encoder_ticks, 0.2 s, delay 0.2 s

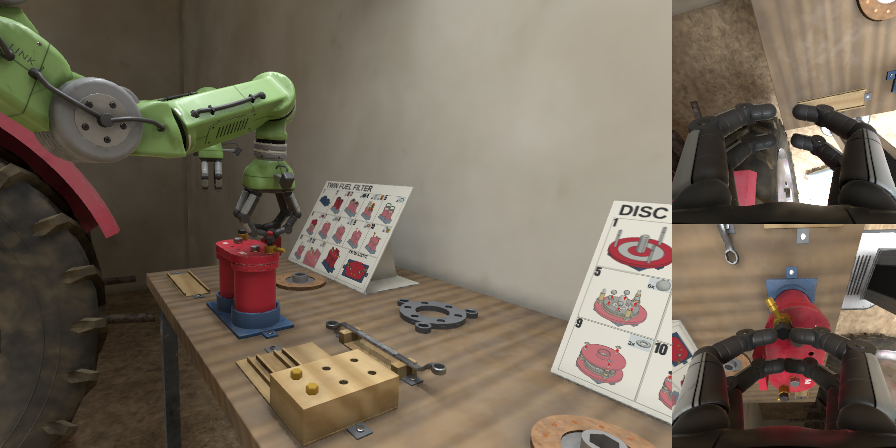R joints -18 -2 45 66 137 136 -31, 496 -25 976, 0 14 -99, -100 -1 0, 11, tips 18 -14 131, 18 13 131, -18 6 129, -18 -6 129. L joints 30 16 51 40 52 -137 98, 528 458 1032, 0 0 -100, -24 -97 0, 15, tips 19 15 131, 18 -16 131, -18 -15 131, -18 16 131. Torso joints 837. Base. Camera 195 -734 1109, 54 83 -14, 84 -54 2
1839,2024,2565,2802,3603,3595,1699,11,18,-14,131,18,13,131,-18,6,129,-18,-6,129,2392,2231,2626,2509,2639,487,3164,15,19,15,131,18,-16,131,-18,-15,131,-18,16,131,837,0,0,2048

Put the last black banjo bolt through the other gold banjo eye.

1821,2052,2463,2908,3569,3555,2339,0,18,-8,128,18,1,124,-18,-2,124,-18,2,124,2392,2232,2624,2508,2639,488,3163,15,19,16,131,18,-16,131,-18,-15,131,-18,16,131,837,0,0,2048
